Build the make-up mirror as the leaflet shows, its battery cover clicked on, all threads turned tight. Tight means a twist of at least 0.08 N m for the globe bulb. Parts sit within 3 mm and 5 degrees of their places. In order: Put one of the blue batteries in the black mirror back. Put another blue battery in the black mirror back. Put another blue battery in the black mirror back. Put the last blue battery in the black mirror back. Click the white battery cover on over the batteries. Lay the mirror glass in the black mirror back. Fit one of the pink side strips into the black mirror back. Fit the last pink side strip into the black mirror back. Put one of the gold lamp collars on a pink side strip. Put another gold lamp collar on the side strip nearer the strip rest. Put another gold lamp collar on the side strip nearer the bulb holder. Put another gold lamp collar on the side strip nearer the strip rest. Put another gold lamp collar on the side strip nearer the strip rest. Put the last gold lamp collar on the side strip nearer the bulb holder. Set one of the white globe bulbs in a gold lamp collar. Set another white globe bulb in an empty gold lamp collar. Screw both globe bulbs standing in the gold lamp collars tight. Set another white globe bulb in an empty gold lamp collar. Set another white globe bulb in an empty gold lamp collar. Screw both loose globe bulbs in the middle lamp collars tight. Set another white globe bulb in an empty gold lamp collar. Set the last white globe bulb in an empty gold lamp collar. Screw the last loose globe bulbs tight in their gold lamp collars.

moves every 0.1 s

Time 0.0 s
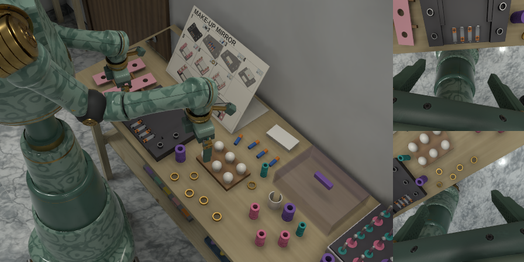C552 R501778455499600500535500406110e430738457 L438801527500600500536500407110e368745546

hold
R500499500
R501498502500499499500
R504495504499497498500
R506491507498494498500
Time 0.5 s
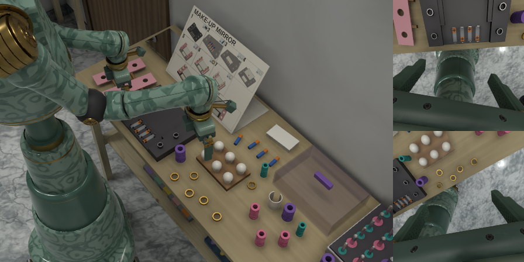C552 R502777456501600499538499407110e430738457 L438801527500600500536500407110e368745546

R509487510497491497500
R511483513496489495500
R514480516495487494500
R515475520494485493500
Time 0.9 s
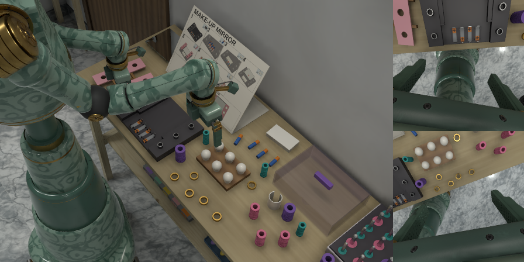C552 R507770461508599493552490415110e433736459 L438801527500600500536500407110e368745546

R517471522493483493500
R517467525492481491500e511492507
R518462528490480490500e511491507
R518457529488479489500e512490509
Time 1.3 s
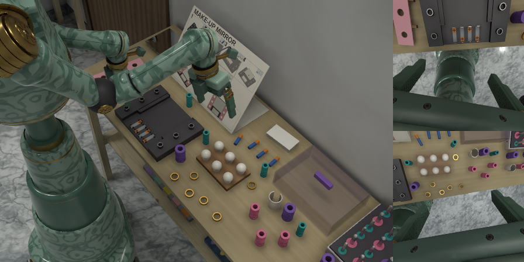C552 R514755472524596485571472435110e437733462 L438801527500600500536500407110e368745546

R518453528485480488500e514488511
R519449523480484486500e515487510
R520446512476491484500e516485508
R520445500473500482500e517485506
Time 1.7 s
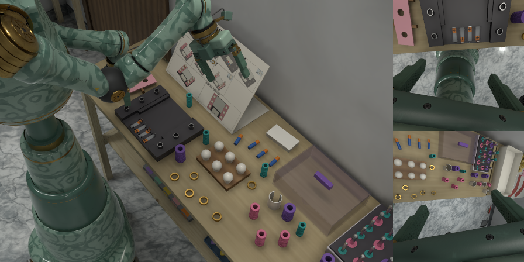C552 R522734480547581464572442463110e443727466 L438801527500600500536500407110e368745546

R519444491473507479500e517485504
R516442487473511476500e516486502
R512434487472513473500e517484501
R507423490468513470500e518483500
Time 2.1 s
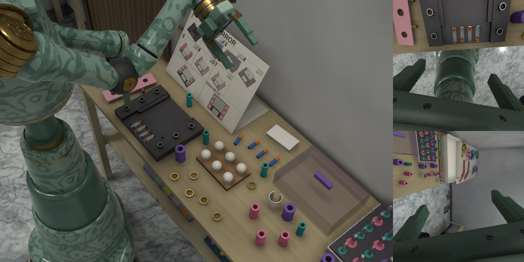C552 R529708475560540430541410484110e450721468 L438801527500600500536500407110e368745546

R502403494457509469500e522482494
R496384503440505475500e527481482
R489383515426507489500e528483470
R484402526422515501500e526485463
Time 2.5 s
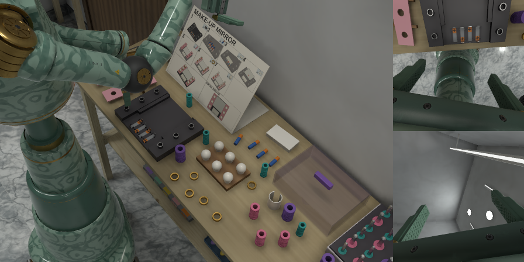C552 R526663479554456428520424562110e461713462 L438801527500600500536500407110e368745546

R480428535425524506500e522488459
R477448544427532504500e520487456
R476468552428539501500e517485454
R478491557430544496500e514484454
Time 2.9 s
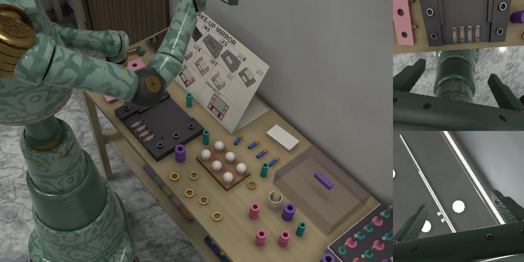C552 R517644498536409481561507579110e469708445 L438801527500600500536500407110e368745546

R482516559430548490500e511483453
R489544559429549485500e508483452
R496571552429547481500e504482453
R501596540429542477500e500483454
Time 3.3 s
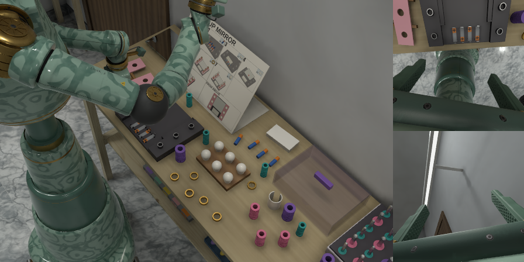C552 R513665521528420553595530496110e472701427 L438801527500600500536500407110e368745546

R503617522427537472500e497483453
R503631500427528470500e495482454
R503631480429518472500e494481459
R504610470439508481500e495480469
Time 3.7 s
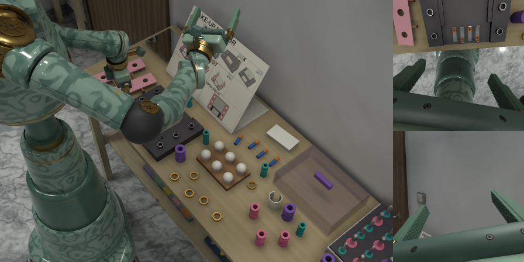C552 R515711521534478591587471460110e470695410 L438801527500600500536500407110e368746546

R509577473452502496500
R516544483465501509500
R520519492474503518500
R520504494480506523500e508480505
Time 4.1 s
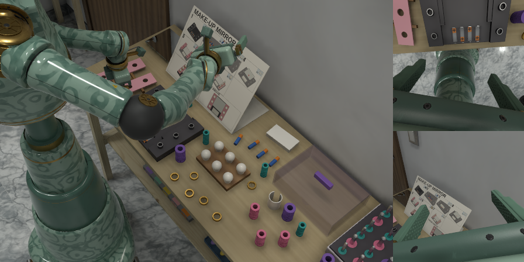C552 R521733512535534587590463479110e471686406 L438801527500600500536500407110e368745546

R515497493483507524500e507481506
R511493489483508523500e507480507
R506489487483508522500e507478508 L499499499
R502486485484508521500e506477507
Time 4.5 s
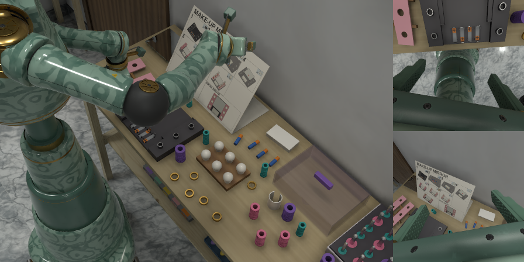C552 R525729508527563572596489473110e474678408 L438801527500600500536500407110e368745546

R499482484484508520500e505477507
R495480483484508519500e504479507
R492478481485508517500e504479507
R490476480485507515500e501477505
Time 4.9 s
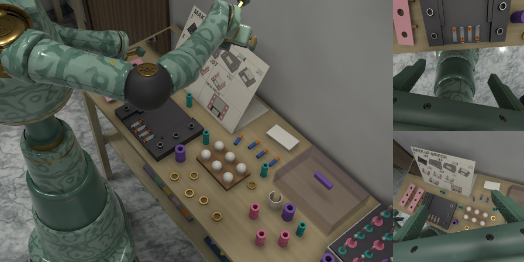C552 R523721500516582555592507462110e475669410 L438801527500600500536500407110e368745546

R489474479485506513500e501478505
R489472479486505512500e501482505
R489473478486505510500e500483504
R489471479487505508500e500483504
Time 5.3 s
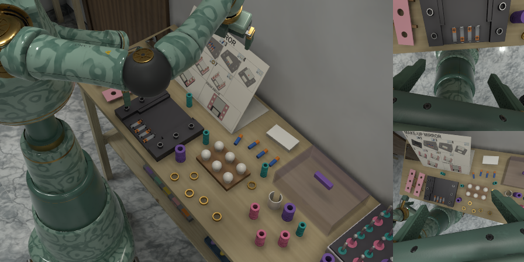C552 R519709492505593537587514453110e475661412 L438801527500600500536500407110e368745546

R489473479487504507500e499482504
R490472480488503506500e500483506
R491473480488502505500e499484505
R493474481489502503500e498486503
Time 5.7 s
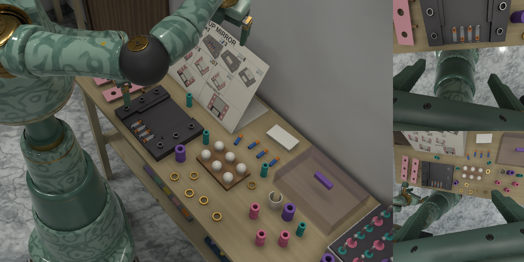C552 R515698483499598521584512447110e475654413 L438801527500600500536500407110e368745546

R494475482490502502500e498487503
R495477484491501501500e498488503
R495479485492501500500e498489502
R496481487493501500500e498489502
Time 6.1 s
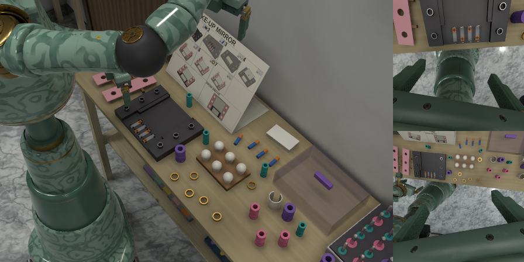C552 R513689477498600509583507444110e474649413 L438801527500600500536500407110e368746546

R497483488494501500500e498491501
R498485490494500499500e499493502
R498487491495500499500e499495502
R499489493496500499500
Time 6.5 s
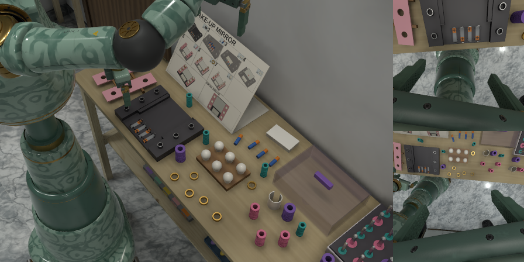C552 R512683473499600503582502443110e473646414 L438801527500600500536500407110e368745546

R499492495
R499495497498500500500
R499497498
R500498499
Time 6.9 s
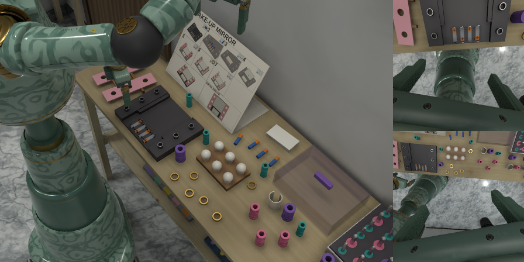C552 R512681472500600500582500443110e473644414 L438801527500600500536500407110e367746546

hold
hold
hold
Le504499513
Le510498530
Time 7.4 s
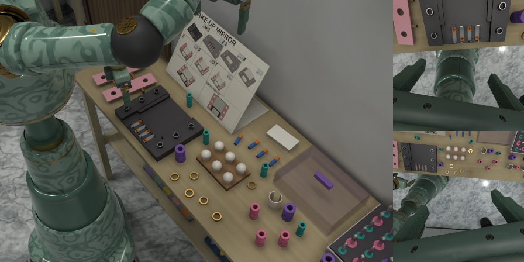C552 R512681471500600500582500443110e473644414 L438801526500600500536500407110e368746547

Le516496542
Le520493543
Le523489542
Le526485540
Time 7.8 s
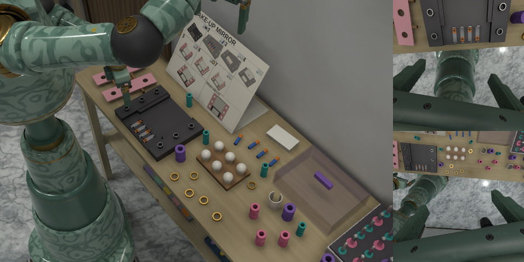C552 R512681472500600500582500443110e473644414 L438801526501600500535500406110e376743564

Le528482538
L500500501e530480534
Le532477530
Le532475526
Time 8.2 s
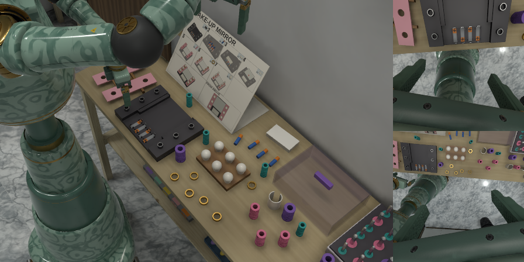C552 R512681472500600500582500443110e473644414 L438801526501600500535500406110e388735578

Le533472521
L499499500e534471517
L499499501e528475512
Le515486505
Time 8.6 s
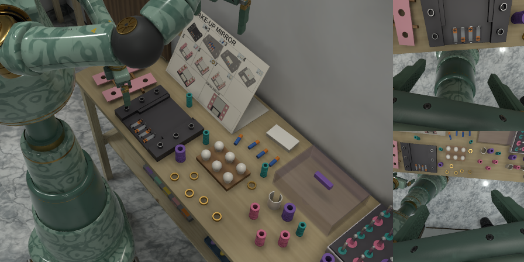C552 R512681471500600500582500443110e473644414 L438801527501600500535500406110e400724585

hold
hold
hold
L513481506501515500500
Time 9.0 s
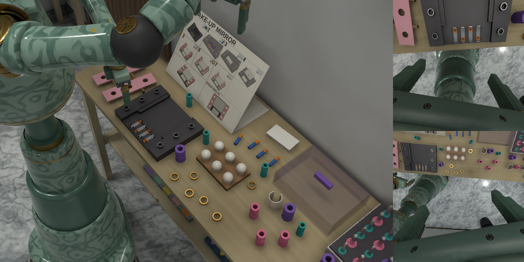C552 R512681472500600500582500443110e473644414 L438801527500600500534500406110e401723586

L526463513501530500500
L533453517501538500500
L532454517501539500500
L531454516502539499500
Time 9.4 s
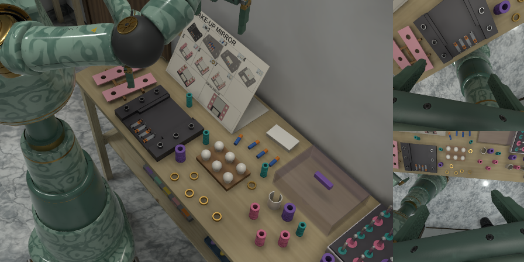C552 R512681472500600500582500443110e473644414 L451782534502600501481502402110e409712591

L531454516502538499500
L531454515502538500500
L531454516502539500500
L531455516502539500500
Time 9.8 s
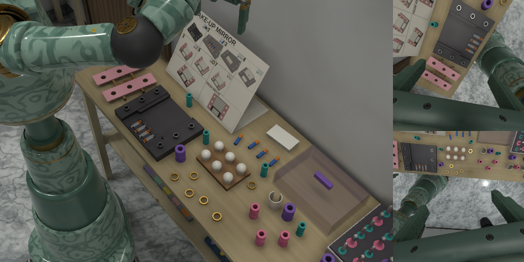C552 R512681471500600500582500443110e473644414 L464763540504600503432505427110e415699594

L532455517501539499466
L532454515501538499500
L531454515500538498460
L531454515500539498467
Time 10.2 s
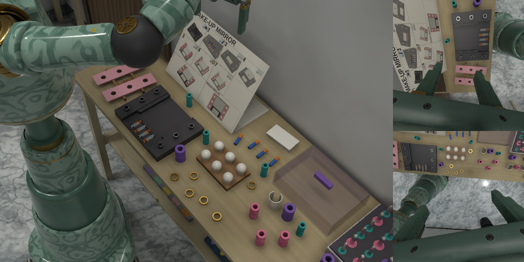C552 R512681471500600500582500443110e473644414 L477744546507600500404507473044e419689595

L530456515500538498470
L531454515500539498500
L531454515500539498500
L531454515500539497500
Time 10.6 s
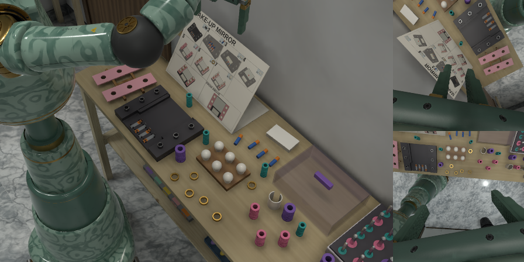C552 R512681472500600500582500443110e473644414 L490725553508600496404509528026e423681593

L531455514499538497500
L531454515500539498500
L529457514500536498500
L518473508500523498500
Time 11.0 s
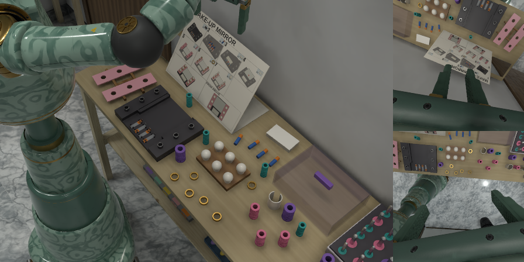C552 R512681472500600500582500443110e473644414 L502707558507599491431512571026e429672583

L506490503
hold
hold
hold
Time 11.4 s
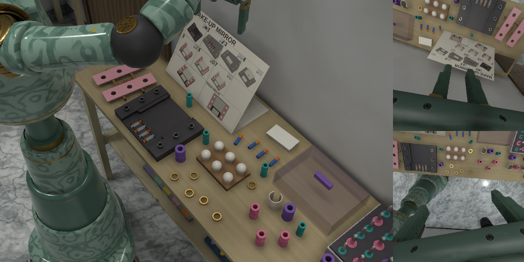C552 R512681472500600500582500443110e473644414 L503707559508599491433512574026e430670582

hold
B500498500
B502493500
B504485501
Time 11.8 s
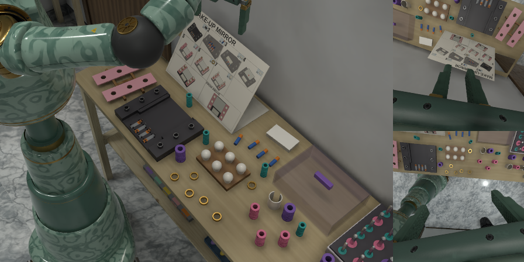C552 R512680471500600499582500443110e473644413 L503707558508599491433512573026e431670581

B506476502
B507468502
R502501496 B509461502
B511455503
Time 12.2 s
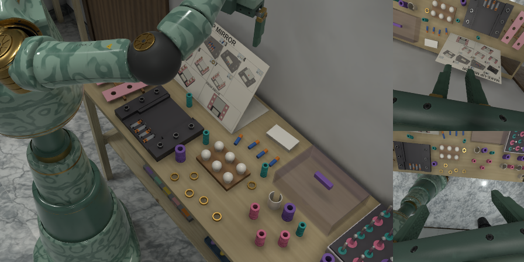C552 R521681459500600500583500444110e481644403 L511707546508599491433512573026e437670571

B512449504
L500499500500501500500 B513445504
B514442503
B514440503
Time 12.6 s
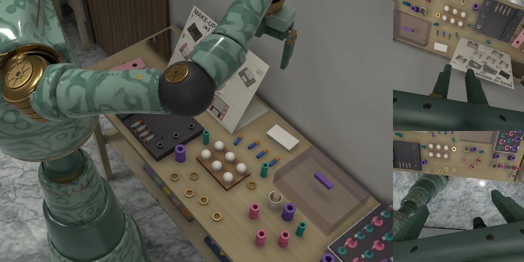C552 R535681441500600500583500445110e495644385 L524707528508599491433512573026e450670553

B514439504
B514439504
B514441504
B514443503
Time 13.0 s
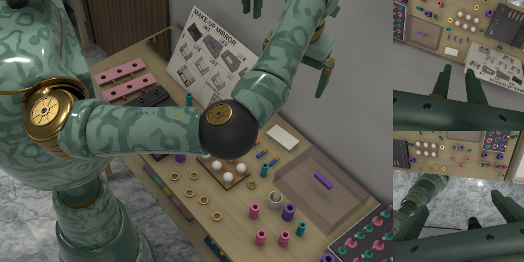C552 R550681421500600500584500446110e510644365 L538706508508599491432512572026e463670532

B513447503
B511452503
B510459503
B508465502
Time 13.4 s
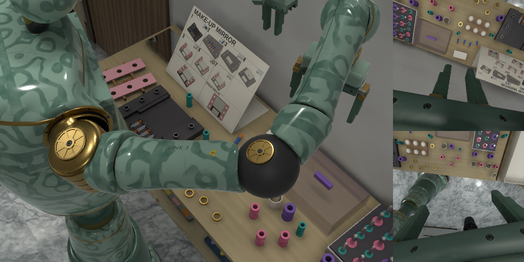C552 R562681406499600500584500446110e523644349 L550707493508599491431512572026e475670515

B506473502
B504481501
B503489501
hold
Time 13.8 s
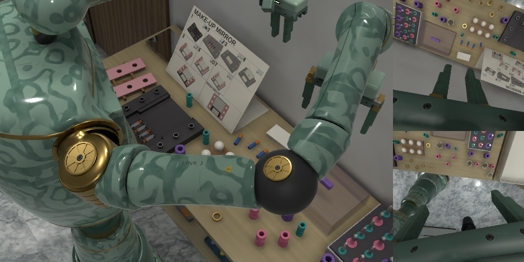C552 R566681401499600500585500447110e529644342 L553707488508599491431512571026e480670508

hold
hold
hold
hold
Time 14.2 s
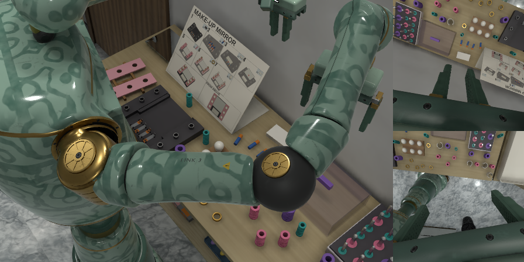C552 R566681402500600500585500447110e529644343 L553706489508599491431512571026e480670508

hold
hold
hold
hold
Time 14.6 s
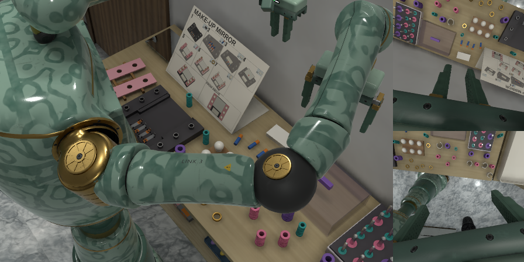C552 R566681402500600500585500447110e529644342 L553707488508599491431512571026e480670508

R499500500 L499500500
R500504499e499502500 L500503499e500505500
R500508499e499506500 L500508499e500511499
R499513500e499511500 L499513500e501516499
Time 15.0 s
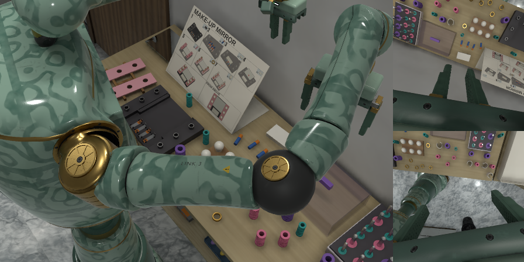C552 R566683401500600500584500447110e529645342 L553709488508599491431512571026e480672508

R499517500e499515500 L499518501e500520500
R499522500e499519500 L499522501e501524500
R500525500e500522499 L500526500e501527500
R500528500e501523499 L500527499e500527500
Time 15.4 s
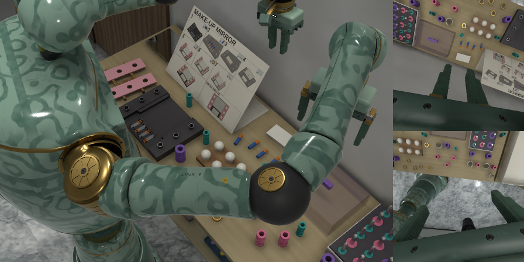C552 R566693402500600500584500447110e528652342 L553719489508599491431512571026e480682508

R500525500e501522499 L500525499e500525501
R499522500e500521499 L499522500e500524501
R499520500e500520499 L499521500e501523501
R499522500e500521499 L499522500e501523501
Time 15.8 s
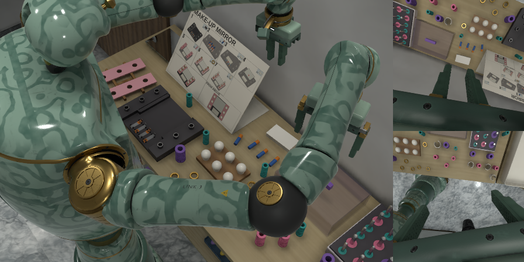C552 R566702402500600500585500447110e529661342 L553728488508599491431512571026e480692509

R499522500e501521500 L500522500e501523501
R499521500e501520500 L500520500e501522501
R500520500e501519500 L499520500e501521502
R500519500e501519500 L499519500e501520502
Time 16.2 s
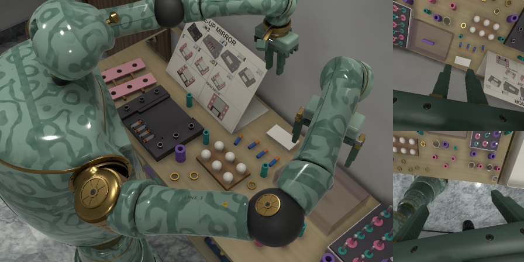C552 R566712402500600500585500447110e529670342 L553738488508599491431512571026e480701509

R499519500e501519500 L499519500e501521502
R499519500e501519500 L500519500e501521502
R499521500e501520499 L500521500e501522502
R499521500e501520499 L499521500e501522502
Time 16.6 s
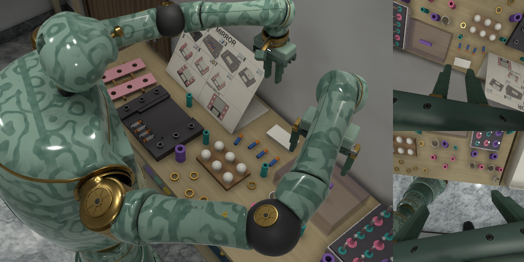C552 R566721402500600500585500447110e529678341 L553746488508599491431512571026e481710510

R500517499e501518500 L499518500e501520502
R500516499e501518500 L499517500e502518502
R499518500e501519500 L499518500e502519503
R499520500e501520500 L500520499e502521503
